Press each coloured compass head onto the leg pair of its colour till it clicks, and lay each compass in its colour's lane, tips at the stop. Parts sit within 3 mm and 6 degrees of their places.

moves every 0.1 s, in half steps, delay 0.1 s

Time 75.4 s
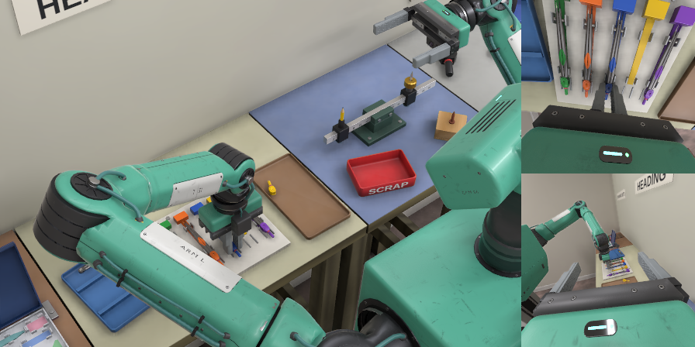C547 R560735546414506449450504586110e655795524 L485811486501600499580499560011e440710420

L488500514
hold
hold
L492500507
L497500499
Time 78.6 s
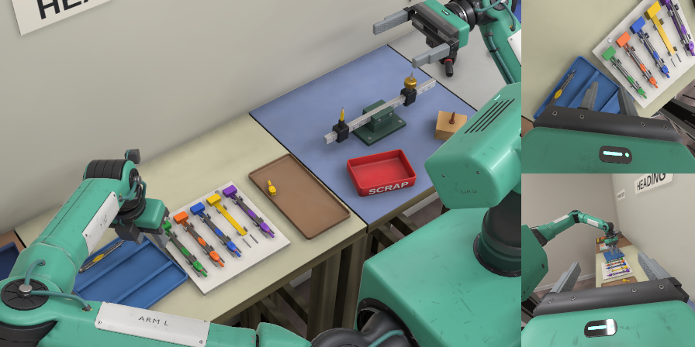C547 R560735546414506450450504586110e655795524 L448802483519596519596486474038e427720384

L418510491527556502500e495538475
L438510493523544503500
L462510495515528502500
L479512496508516502500
L492506498
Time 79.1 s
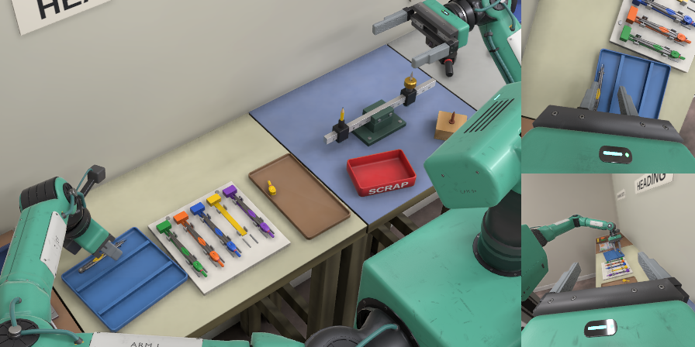C547 R560735546414506449450504586110e655795524 L427805480529591529573498431038e426730376

hold
hold
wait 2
L503498501
hold
hold
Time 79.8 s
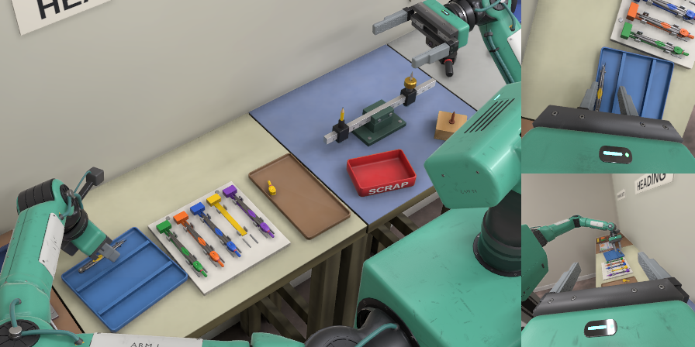C547 R560735546414506449450504586110e655795524 L427806480529591529571499430038e426731376

hold
L507502491501500502500
L511508487
L509510488501500502500
L506514490
L501516495
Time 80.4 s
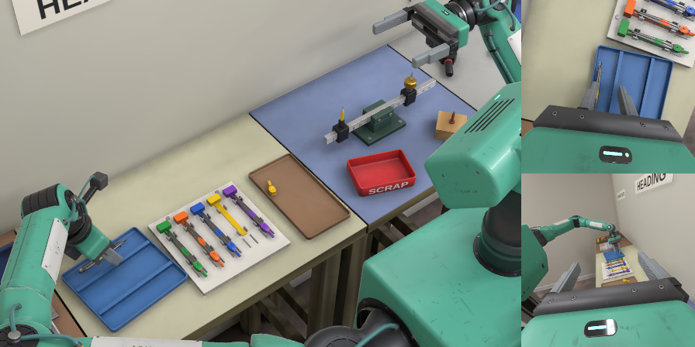C547 R560735546414506449450504586110e655795524 L428808479528591529571500430038e426731374

L501516497
L502510496
L506502494501498502493
hold
L504500495
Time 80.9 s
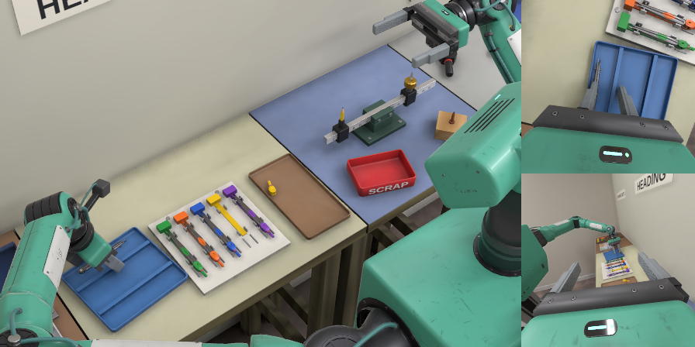C547 R560735546414506449450504586110e655795524 L428811478528591530572501430037e426732373

hold
L503500498499500498492
hold
hold
L502500499500502500500
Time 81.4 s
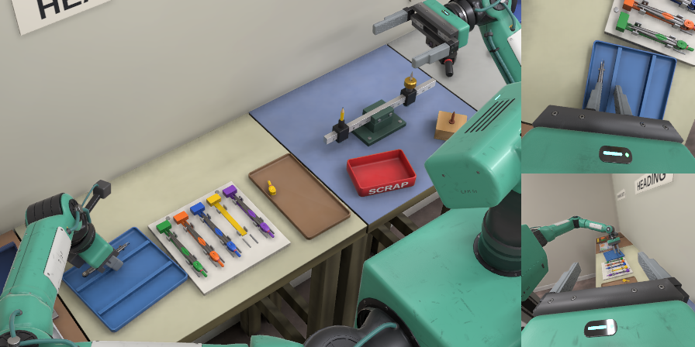C547 R560735546414506449450504586110e655795524 L429811477528591530572501431024e426732373

hold
hold
L503490498
L501478497
L489476502502498499500
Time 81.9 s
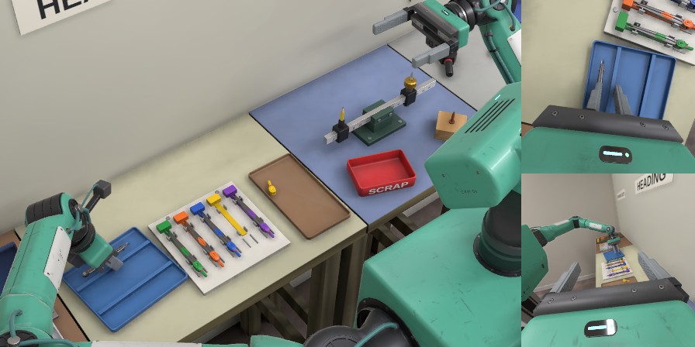C547 R560735546414506449450504586110e655795524 L429810477528591530572501430023e426732373

L480484505502498499493
L480494505502498499500
L484500505
L492500502
hold
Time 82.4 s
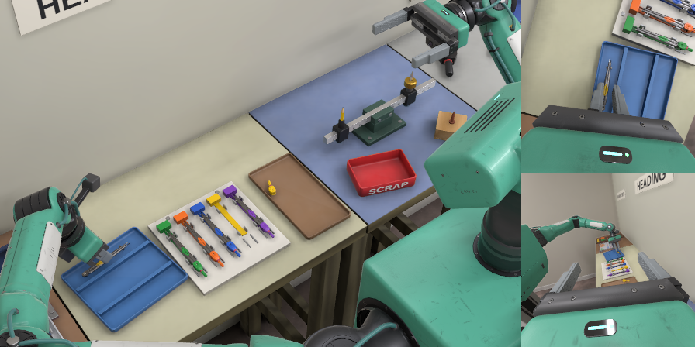C547 R560735546414506449450504586110e655795524 L425808478528591531573501431016e426732373

hold
hold
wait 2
L501506497502500499500
L500514496501498497500
L499520498
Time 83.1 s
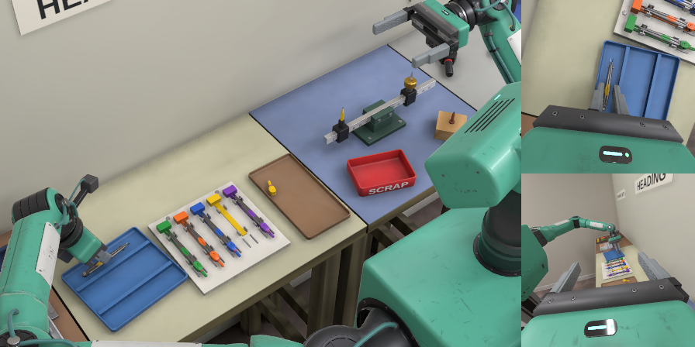C547 R560735546414506449450504586110e655795524 L424808479529591531573501431016e426733373

L502518499500500500500
L502510499
L501502497
hold
L502498499500500500483
hold
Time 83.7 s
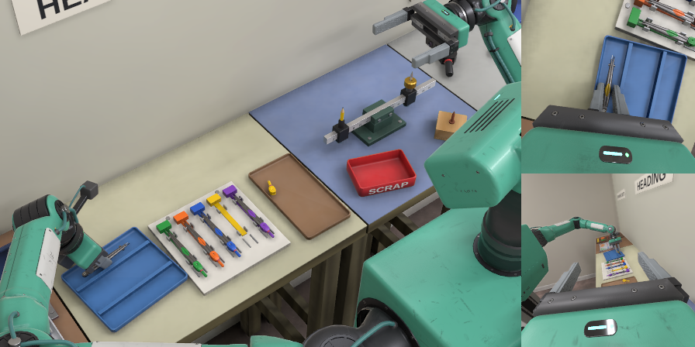C547 R560735546414506449450504586110e655795524 L424812478529590531573500432017e425734374

hold
hold
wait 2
L502486499
L507472500498496501500e501480502
L531464509495480503500
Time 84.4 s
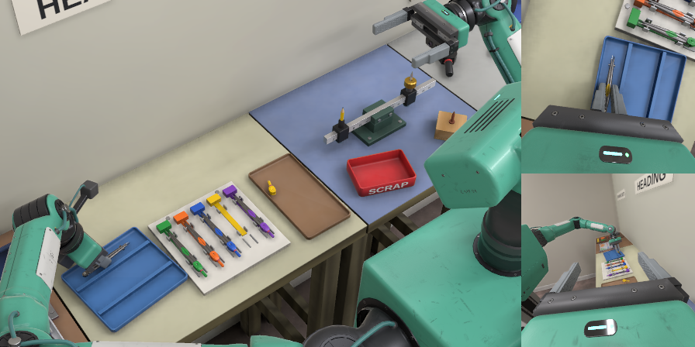C547 R560735546414506449450504586110e655795524 L424811478529590531573500432011e426734374

L561464520491462505500
L581470526489450504500
L591478532490442503500
L597488533493436504500
L598492532496434505500
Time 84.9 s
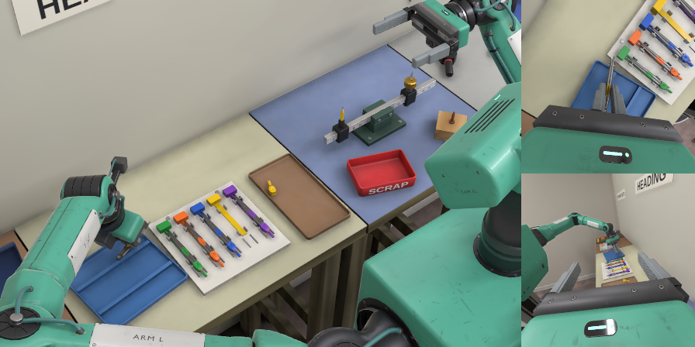C547 R560735546414506449450504586110e655795524 L440803485514593532593499463011e426724378

L597494533499434505500e512480579
L597496533502434503500e516494590
L597500533507434503500e523492598
L596502532509436504500
L588506531511440503500
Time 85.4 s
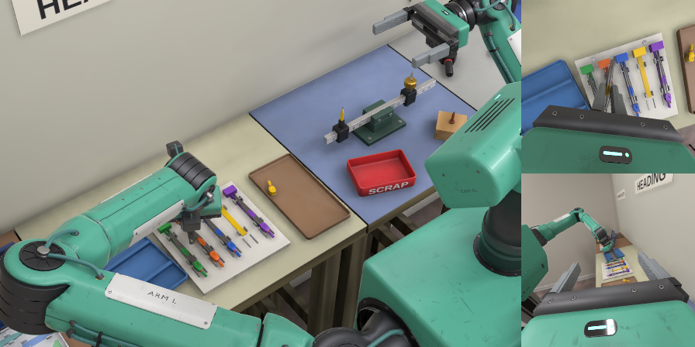C547 R560735546414506449450504586110e655795524 L467803494490594534597502523011e431718400

L576510527510446501500
L554512517509464499500
L530512508507480500500
L512508500503490501500
L503502498
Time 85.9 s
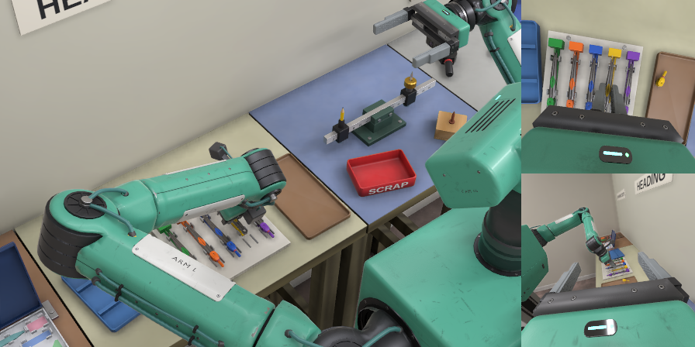C547 R560735546414506449450504586110e655795524 L485806501474590534580501560011e438721421

hold
hold
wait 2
L497498495
Le499496498
hold
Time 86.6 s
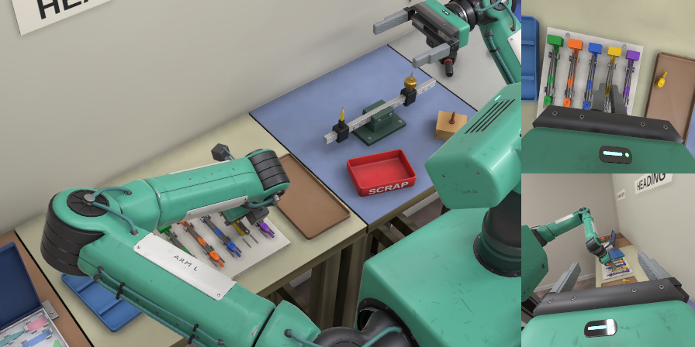C547 R560735546414506449450504586110e655795524 L485806501474590533579501561011e439721422

hold
L499500498
hold
L502502499502500499500
L504506502
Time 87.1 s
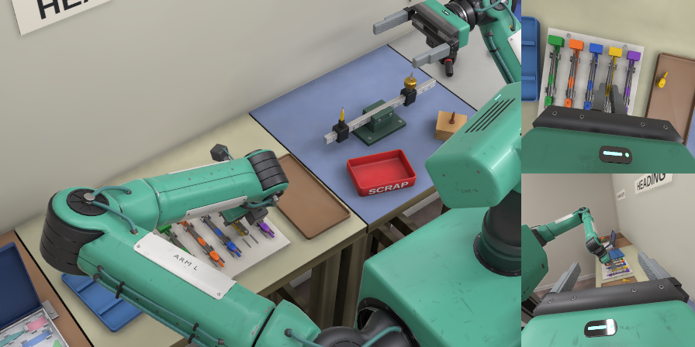C547 R560735546414506449450504586110e655795524 L485806501474591533579501561011e439721422

L501510502501500497500
L501512502
L500512500
L499512498500500500512
L501508497
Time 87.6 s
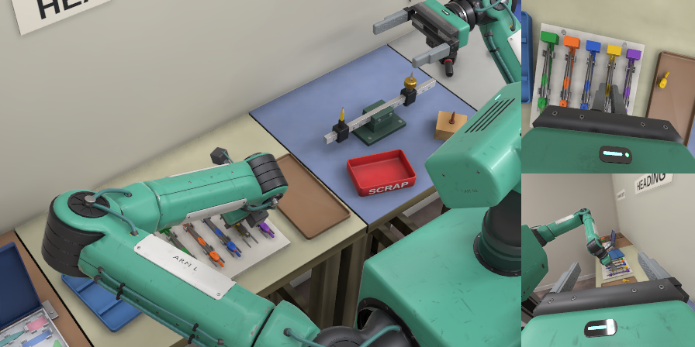C547 R560735546414506449450504586110e655795524 L486809502475591534579499561011e439723423

L501502497
hold
hold
hold
L501488497
L502478499501504502491
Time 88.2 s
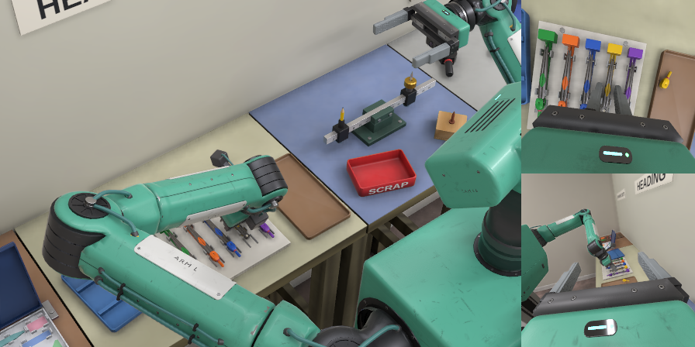C547 R560735546414506449450504586110e655795524 L486810502475591534579499561023e439724423

L503474505492524507500e509472507
L507476512482546513500e517462518
L514482520475568517500e522466524
L516488523472582519500e524472528
L516490523472588519500e525476530
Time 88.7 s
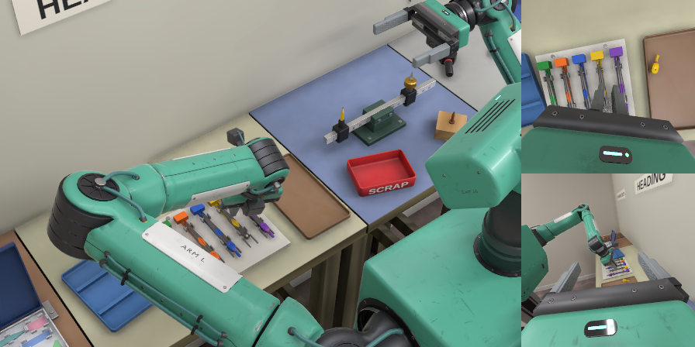C547 R560735546414506449450504586110e655795524 L488805505478593530596515523014e442716426

L516492523472590519500e525482530
L516494523474592518500e521492527
L514494524474592515500e521496527
L514496524475592513500e522500529
L517496525477594512500
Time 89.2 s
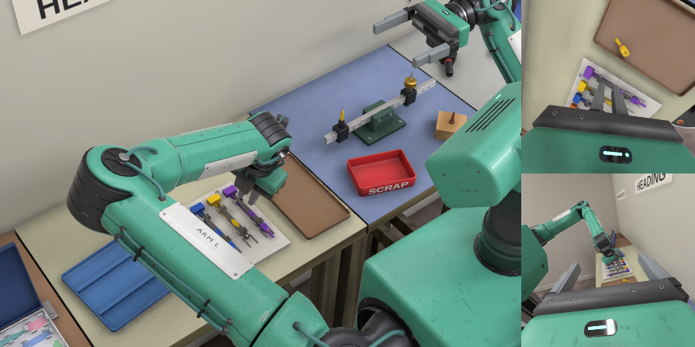C547 R560735546414506449450504586110e655795524 L492803512484596522580526446014e448712433

L517498525480594510500
L516498523481594507500
L516500523481596507500
L516500523482596506500
L517502525483596503500
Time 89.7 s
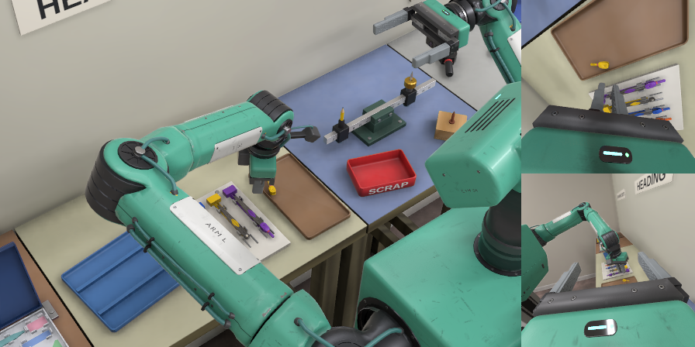C547 R560735546414506449450504586110e655795524 L496803519491599513504513401014e453715440

L517502525484596500500e522524529
L516504523486596499500
L516504523489594497500
L514506520491580496500
L509508515493566497500
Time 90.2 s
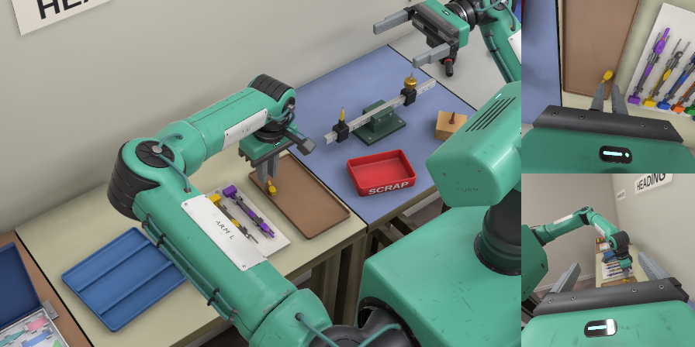C547 R560735546414506449450504586110e655794524 L501805527499600502419500441014e458722447

L506510510496546498500
L505508504497528499500
L503504501
hold
L499498498502500499500
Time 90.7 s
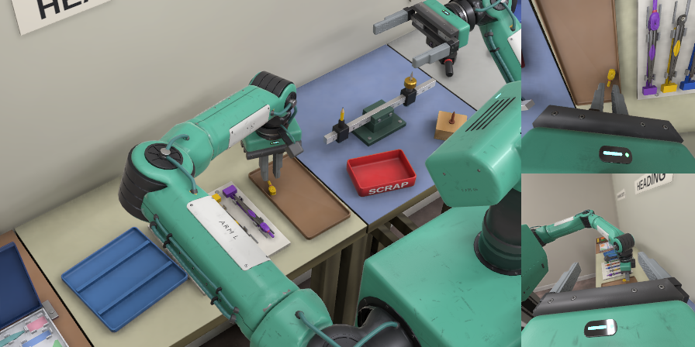C547 R560735546414506449450504586110e655794524 L503807530500600499405500468014e461727451

hold
hold
L500504496492504498500
L500508496485510495500
L501512497486510497500
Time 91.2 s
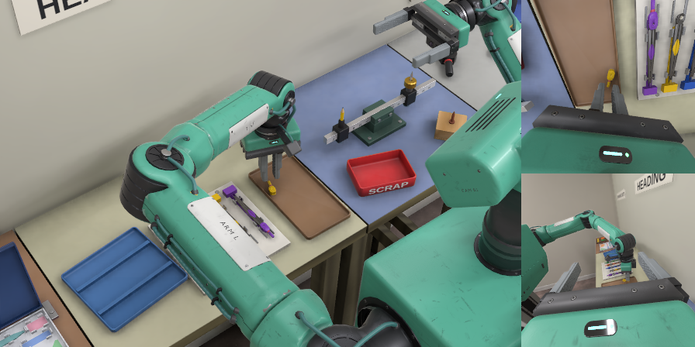C547 R560735546414506449450504586110e655794524 L503808530502600495404500471014e462728451

L499514498492506498500
L499516498
L498516497
L498510497500500500500
hold
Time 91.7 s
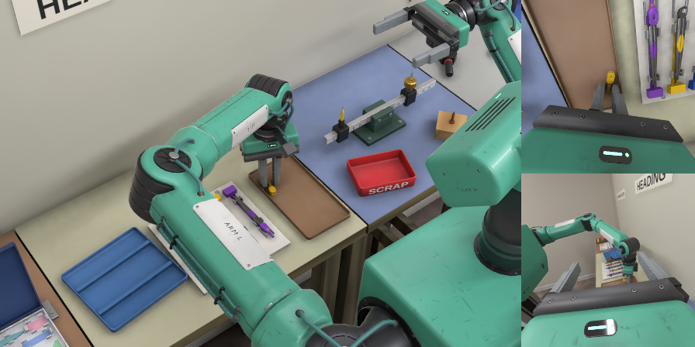C547 R560735546414506449450504586110e655794524 L503812530503599490403500475014e464732453

hold
L501498497500500500486
hold
hold
hold
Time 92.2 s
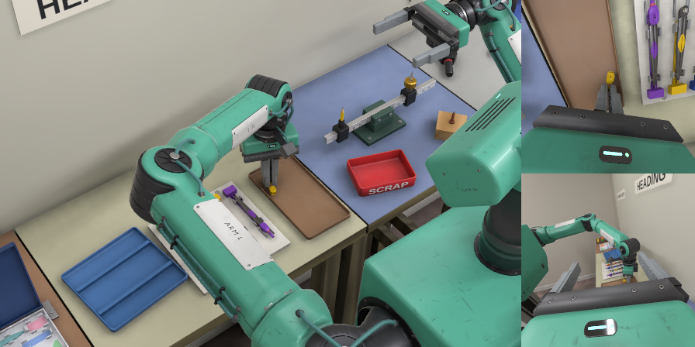C547 R560735546414506449450504586110e655794524 L503813530503599489403500475003e464732454

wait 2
L499486498
L500474496500496500500
L498466485500474504500
L498466473500448507500e487468487
L496472463501426509500e481464479
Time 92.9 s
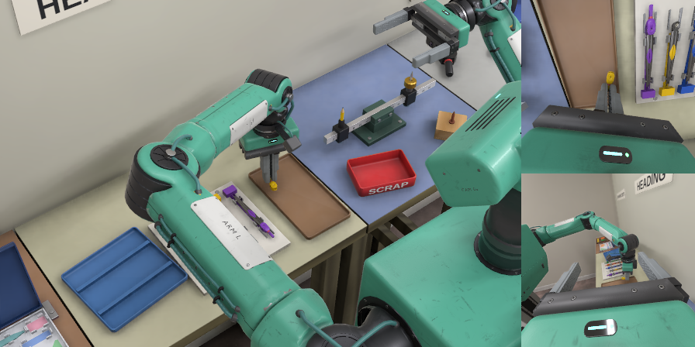C547 R560735546414506449450504586110e655794524 L503807528502599490408498461003e463729452

L495478456501410509500e478462476
L496484454501404509500
L496488454501404509500
L496492454501404509500
L496494454501404509500
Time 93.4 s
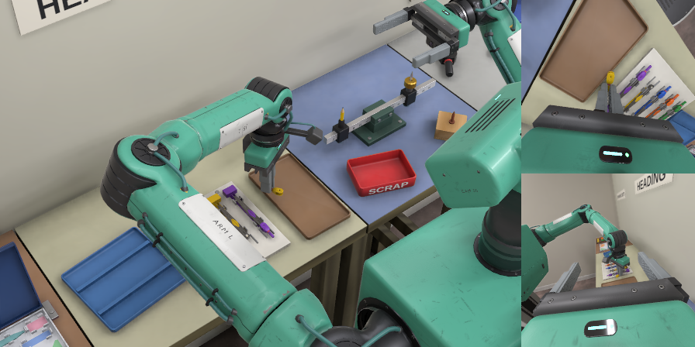C547 R560735546414506449450504586110e655795524 L501803517501600493470493405003e457719445

L496496454502404508500e486470476
L496496454501402506500e488466477
L496496454501402506500e491466477
L496498454501404506500e492472479
L496500454501404506500e494470478
